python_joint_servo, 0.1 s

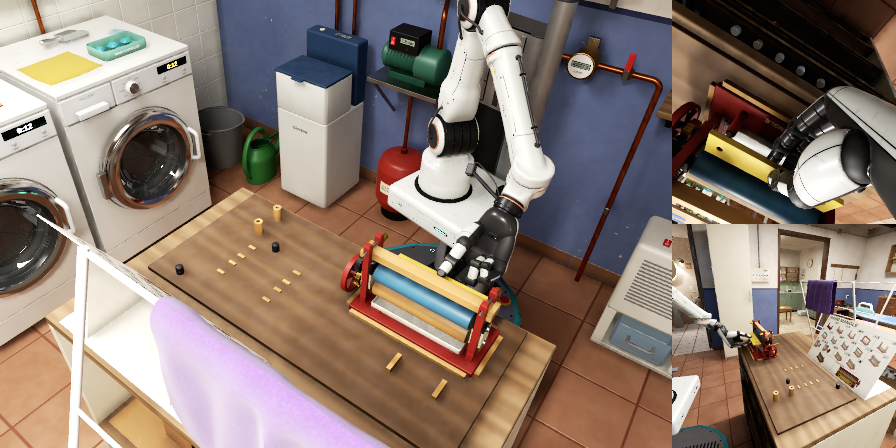R joints -65 -1 134 -86 51 -80, 465 326 98, 99 9 -5, -5 -1 -100, 3, tips 22 54 176, 34 78 178, 8 78 178, -14 61 80, -31 59 72. Torso joints 385. Base. Camera 1182 786 909, -51 -57 -64, -76 65 2
arm.servo_j([-1.127, -0.019, 2.339, -1.505, 0.894, -1.391])
arm.gripper.move(0.003)
arm.move_thumb(0.022, 0.054, 0.176)
arm.move_index(0.034, 0.078, 0.178)
arm.move_middle(0.008, 0.078, 0.178)
arm.move_ring(-0.014, 0.061, 0.080)
arm.move_little(-0.031, 0.059, 0.072)
torso.move(0.385)
base.move(0.000, 0.000, 0.000)

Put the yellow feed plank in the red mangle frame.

arm.servo_j([-1.126, -0.013, 2.342, -1.513, 0.891, -1.379])
arm.gripper.move(0.000)
arm.move_thumb(0.024, 0.070, 0.171)
arm.move_index(0.032, 0.070, 0.175)
arm.move_middle(0.008, 0.071, 0.174)
arm.move_ring(-0.015, 0.061, 0.080)
arm.move_little(-0.030, 0.059, 0.073)
